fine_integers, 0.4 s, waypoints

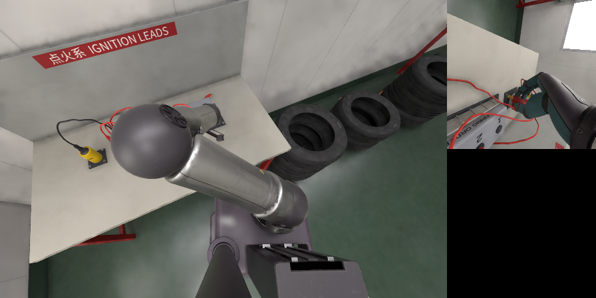R 348 352 201, 49 53 -69, -83 51 -20, 10, tips 14 34 125, 25 59 126, 6 60 125, -10 43 56, -22 42 51. Base. Camera 2 155 836, 43 -1 -90, -2 -100 0
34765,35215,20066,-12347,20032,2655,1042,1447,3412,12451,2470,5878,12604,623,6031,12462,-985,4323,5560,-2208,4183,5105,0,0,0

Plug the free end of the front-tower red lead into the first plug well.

40059,40336,20541,-8516,18509,3764,0,1933,5314,11847,2189,4863,12274,569,5249,12088,-992,4339,5524,-2174,4189,5122,-3,5,0
